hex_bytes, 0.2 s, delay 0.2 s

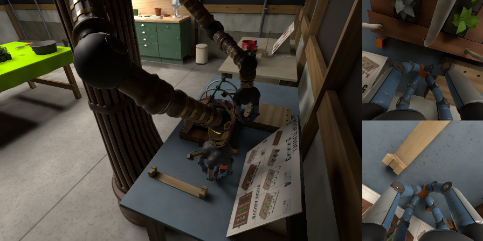R 115 683 551, 0 100 0, 43 0 90, 17, tips 0 -19 177, 22 0 178, 0 18 176, -22 0 178. L 313 607 843, 10 99 -9, -58 13 80, 16, tips 0 18 177, 22 0 178, 0 -18 175, -23 0 178. Base. Camera 1510, -2 58 81, 100 4 0

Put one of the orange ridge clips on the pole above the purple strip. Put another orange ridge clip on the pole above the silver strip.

8018047FE800800800FD88008008008008008008008008008008008007A188E6798FD782948FDF800800800800800800800800800800800800800800800
